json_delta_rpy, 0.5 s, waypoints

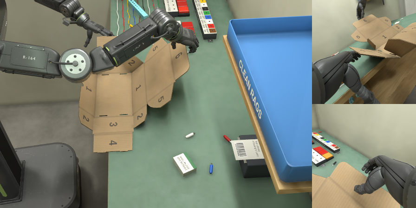R 733 -96 1072, -3 37 -93, 100 6 0, 45, tips 13 10 105, 18 67 105, 3 67 105, -10 67 102, -23 68 92. L 436 179 908, 10 -37 -92, -90 36 -24, 81, tips 12 27 94, 18 -105 94, 3 -105 95, -11 -106 92, -25 -101 74. Base. Camera 454 -1079 1835, 13 68 -72, 98 -18 0

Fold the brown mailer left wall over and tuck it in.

{"right": {"position": {"x": -3.9, "y": 8.7, "z": -15.6}, "rotation": {"roll": -0.1, "pitch": -0.5, "yaw": 0.1}, "grip": 0.36, "thumb": {"thumb_x": 0.0, "thumb_y": 7.9, "thumb_z": 0.0}, "index": {"index_x": 0.0, "index_y": -9.5, "index_z": 0.0}, "middle": {"middle_x": 0.0, "middle_y": -9.6, "middle_z": 0.0}, "ring": {"ring_x": 0.0, "ring_y": -9.5, "ring_z": 0.0}, "little": {"little_x": -0.1, "little_y": -9.8, "little_z": 0.0}}, "left": {"position": {"x": -0.2, "y": -0.1, "z": 0.1}, "rotation": {"roll": 0.1, "pitch": 0.0, "yaw": 0.0}, "thumb": {"thumb_x": -0.7, "thumb_y": 0.4, "thumb_z": -0.3}, "index": {"index_x": 0.0, "index_y": 0.4, "index_z": 0.2}, "ring": {"ring_x": 0.1, "ring_y": -0.2, "ring_z": -0.1}, "little": {"little_x": 0.1, "little_y": -0.5, "little_z": -1.0}}}
